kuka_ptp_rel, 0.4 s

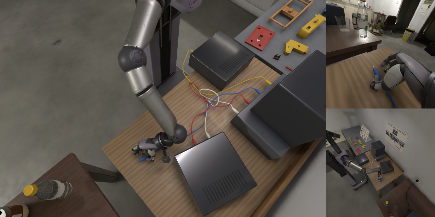R joints 73 67 69 66 56 86 4, 385 -586 799, 20 -55 -81, -93 -37 2, 19, tips 14 17 91, 14 61 92, 5 37 62, -8 34 55. Torso joints 777. Base. Camera 529 -597 1560, -29 27 -92, 71 70 -2

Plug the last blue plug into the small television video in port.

PTP_REL {A1 -1.73, A2 -1.94, A3 -0.49, A4 -3.17, A5 0.95, A6 -2.12, A7 0.06}
GRIP(19.8)
